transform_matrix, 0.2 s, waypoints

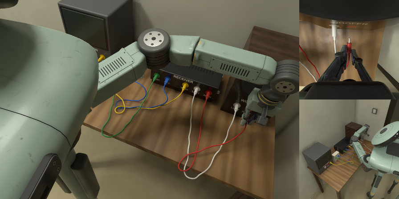R 468 -595 860, 17 -2 -99, -19 -98 -1, 12. Base. Camera -38 -296 1447, 66 8 -75, 19 -98 6
matrix: 0.967 -0.194 0.168 0.468 -0.193 -0.981 -0.020 -0.595 0.169 -0.013 -0.986 0.860; gripper: 0.012
base: 0.000 0.000 0.000

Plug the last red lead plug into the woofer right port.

matrix: 0.963 -0.206 0.175 0.480 -0.204 -0.978 -0.033 -0.602 0.178 -0.004 -0.984 0.851; gripper: 0.000
